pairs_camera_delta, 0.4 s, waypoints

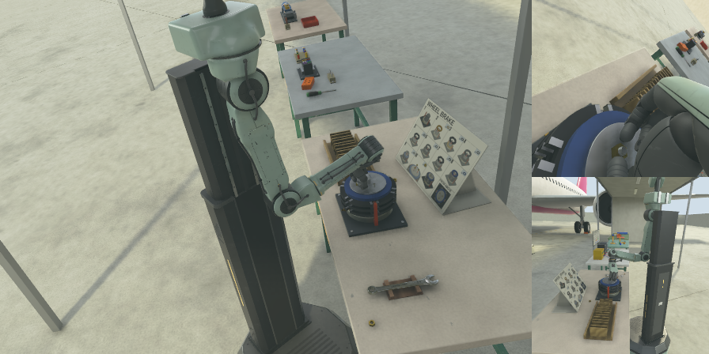R 360 27 1650, 30 76 58, -32 -49 81, 11, tips 22 35 128, 23 77 131, 8 52 89, -13 48 79. Base. Camera 1156, -19 -81 -56

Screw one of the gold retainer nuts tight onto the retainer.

position x=+0 y=-1 z=+1 rotation rx=+0.0 ry=+0.1 rz=+0.1 grip=-7 thumb thumb_x=+0 thumb_y=+5 thumb_z=+0 index index_x=+1 index_y=-5 index_z=+0 middle middle_x=+0 middle_y=+0 middle_z=+0 ring ring_x=+0 ring_y=+0 ring_z=+0 | base forward=+0 left=+0 turn_left=+0.0
